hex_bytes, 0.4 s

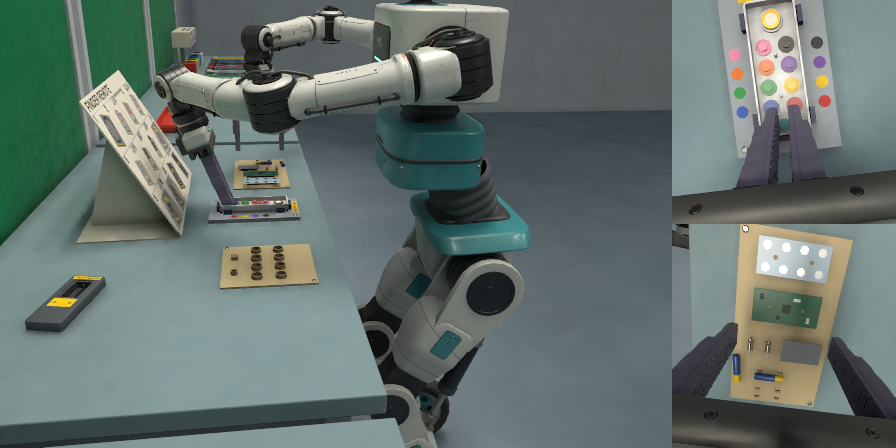R -188 372 1465, -1 100 0, -99 -1 -14, 98. L -226 420 1187, 34 94 5, 15 0 -99, 11. Base. Camera 1252, 1 37 93, 100 -2 0

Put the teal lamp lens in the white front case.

8008008008008008003B7800800800800800800E1C800800800
